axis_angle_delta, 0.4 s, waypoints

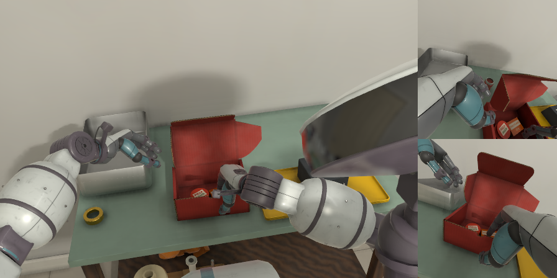R 708 117 75, 20 28 -94, 98 -7 19, 28, tips 22 25 154, 22 92 155, 8 54 96. L 815 292 177, -5 -76 -65, -99 -2 11, 42, tips 22 -29 152, 30 -90 154, 6 -93 154. Base. Camera -79 212 883, 80 -7 -60, -14 -99 -7

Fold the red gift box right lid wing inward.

right position: 0.4 -4.3 5.5; rotation: 0.66 -0.05 -0.75 7.1; gripper: 2.7; thumb: 0.0 0.0 0.0; index: 0.0 -0.1 0.0; middle: 0.0 0.0 -0.1
left position: -9.0 -1.5 -1.1; rotation: 0.95 -0.30 0.02 16.7; gripper: 3.9; thumb: 0.0 0.1 0.1; index: 0.0 0.4 0.1; middle: 0.0 0.6 0.1
